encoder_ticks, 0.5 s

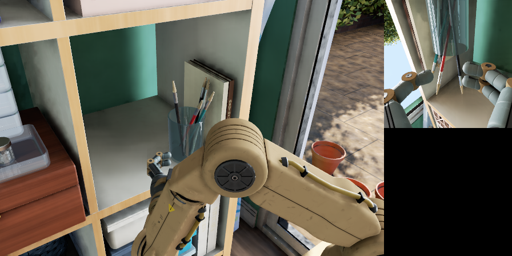R joints 41 51 108 128 -112 -71, 132 -362 89, -68 -74 2, 74 -67 4, 33, tips 0 -24 109, 10 23 109, -10 23 109. Torso joints 396. Camera 441 102 514, -50 -69 -53, -82 57 3
2512,2629,3282,3501,775,1235,33,0,-24,109,10,23,109,-10,23,109,396

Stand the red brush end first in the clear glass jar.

2454,2650,3100,3668,835,1030,50,0,-33,110,10,32,111,-10,32,110,396
